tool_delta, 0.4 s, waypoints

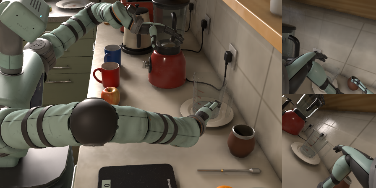R 201 589 780, 28 82 50, 58 -56 60, 81, tips 13 -31 89, 18 110 90, 4 110 91. L 94 397 964, 52 50 -69, -80 0 -60, 81, tips 12 19 99, 18 -97 99, 3 -97 101. Camera 684, 0 52 85, 100 0 0

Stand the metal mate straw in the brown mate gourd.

R468474476526481453500t500499499i500499501 L500500500500500500499t500500500i500500500m500500500
